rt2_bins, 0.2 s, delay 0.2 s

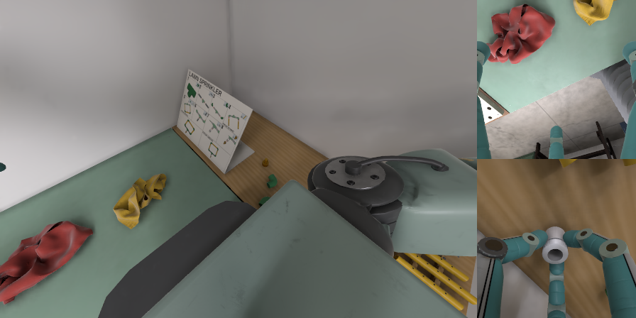R -139 -597 33, 0 1 -100, 86 50 0, 21, tips 0 -20 146, 15 8 146, -16 10 146. L 485 253 367, 0 0 -100, 0 -100 0, 142, tips 0 82 147, 71 -41 147, -71 -41 147. Base. Head -41 53. Camera 78 -50 600, 45 -40 -80, -66 -75 0

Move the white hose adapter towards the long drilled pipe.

0 128 128 128 128 128 128 243 128 120 132 139 134 135 118 134 135 128 128 128 128 128 128 0 128 128 128 128 128 128 128 128 128 128 128 128 128 128
